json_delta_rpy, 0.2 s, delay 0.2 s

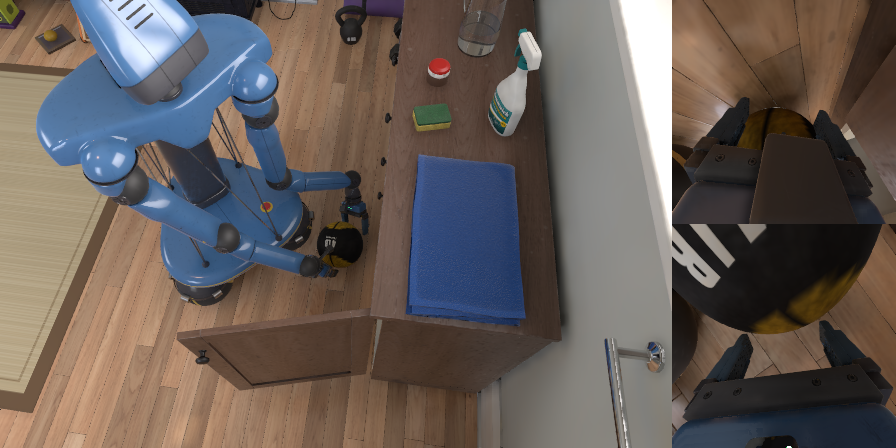R 346 220 73, -16 42 -89, 95 32 -2, 94. L 284 426 69, 48 -28 -83, 87 31 39, 94. Camera 1007 -163 1836, -39 27 -88, 60 80 -3

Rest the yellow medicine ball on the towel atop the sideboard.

{"right": {"position": {"x": -3.0, "y": 7.8, "z": 7.8}, "rotation": {"roll": 0.7, "pitch": 0.5, "yaw": -0.3}}, "left": {"position": {"x": 3.8, "y": -9.7, "z": 8.1}, "rotation": {"roll": -0.4, "pitch": 0.0, "yaw": -0.6}}}
